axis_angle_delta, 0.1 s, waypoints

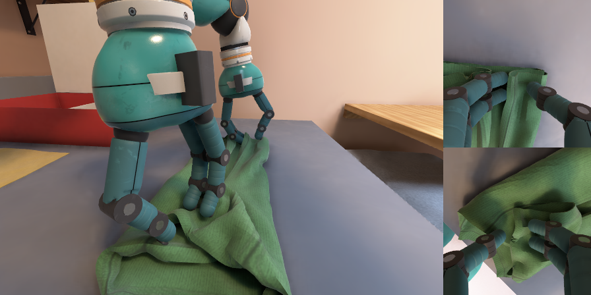R 332 70 839, -1 -7 -100, 89 -46 3, 26, tips 0 -22 145, 12 21 146, -12 21 147. L 610 9 828, 6 -21 -98, -2 -98 21, 22, tips 0 20 145, 12 -19 147, -12 -19 147. Base. Head 8 22. Camera 190 13 964, 92 13 -37, 14 -99 0

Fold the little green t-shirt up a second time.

right position: -0.2 0.2 0.1; rotation: -1.00 -0.08 0.04 0.7; gripper: 2.8; thumb: 0.0 -0.1 0.0; index: 0.0 0.1 0.0; middle: 0.0 0.1 0.0
left position: 0.0 0.2 0.1; rotation: 0.99 0.00 0.15 3.6; gripper: 2.3; thumb: 0.0 0.0 0.0; index: 0.0 -0.1 0.0; middle: 0.0 -0.1 0.0
base: 0.0 0.0 0.0
head: 0.4 -0.1
